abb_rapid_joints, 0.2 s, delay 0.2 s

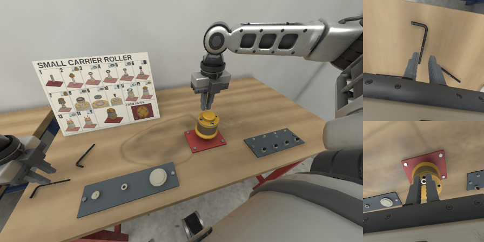R joints 118 63 -112 115 103 -89 60, 390 -277 149, 0 -1 -100, -20 -98 1, 11. L joints 98 57 -108 107 91 -78 -55, 425 259 48, 0 0 -100, 97 -26 0, 22. Torso joints 364. Base. Camera 113 -37 420, 64 -32 -70, -45 -89 0
T_ROB_R: MoveAbsJ [118.5,63.1,-112.2,114.6,102.7,-88.5,60.2], vmax, fine, tool0;
T_ROB_R: g_MoveTo 11.0;
T_ROB_L: MoveAbsJ [98.1,56.8,-108.0,107.4,90.8,-78.1,-55.4], vmax, fine, tool0;
T_ROB_L: g_MoveTo 21.7;
Set_torso [363.7];
Set_base [0.0,0.0,0.0];

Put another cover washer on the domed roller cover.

T_ROB_R: MoveAbsJ [116.6,63.5,-112.8,115.2,100.9,-86.7,60.4], vmax, fine, tool0;
T_ROB_R: g_MoveTo 8.4;
